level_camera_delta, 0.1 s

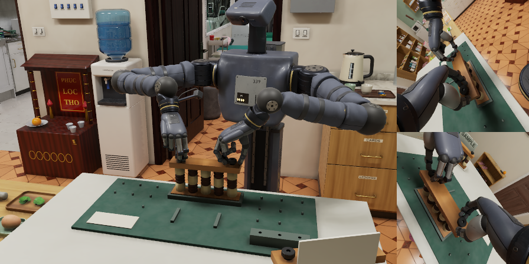R -67 481 1094, -1 100 1, 26 1 -96, 27, tips 14 26 124, 23 68 125, 6 67 125, -10 43 56, -22 41 51. L 95 481 1053, 1 100 0, 98 -1 -21, 28, tips 16 -23 124, 24 -65 125, 6 -68 125, -10 -41 57, -22 -42 51. Base. Camera 630, -1 35 94, 100 2 0

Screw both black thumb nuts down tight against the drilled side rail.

R499501499499456499501t500500500i500501500m500501500r499500500l501499501 L500502499500456501502t500499500i500497501m500500500r500500500l501500500 B500500500
